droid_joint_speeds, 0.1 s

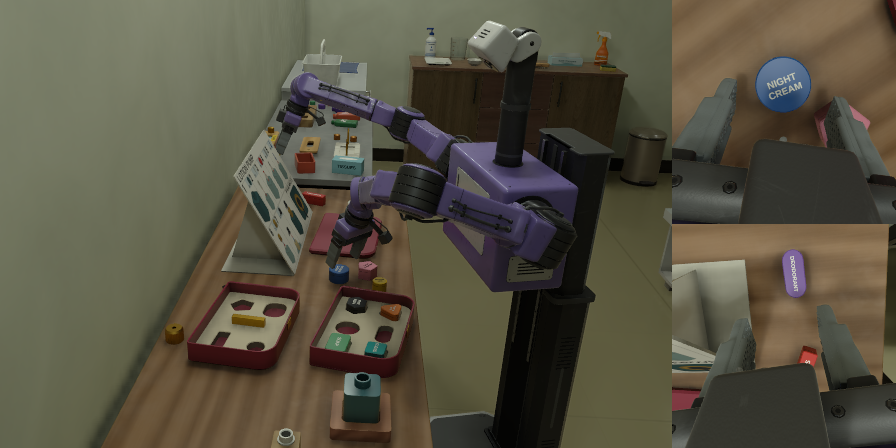R joints 121 82 73 59 -56 -100 16, 493 -697 972, 37 -4 -93, -15 -99 -2, 52. L joints 114 3 69 104 -67 -60 57, 397 -138 850, 18 -29 -94, -85 -53 0, 74. Torso joints 644. Base. Camera 724 1369 1617, -18 -90 -40, -98 19 3

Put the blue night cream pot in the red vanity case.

[-0.48, -0.17, -0.29, -0.27, 0.18, 0.76, -0.40, 0.44, 0.00, 0.00, 0.00, 0.00, 0.00, 0.00, 0.00, 0.21, 0.000, 0.000, 0.000, 0.00]
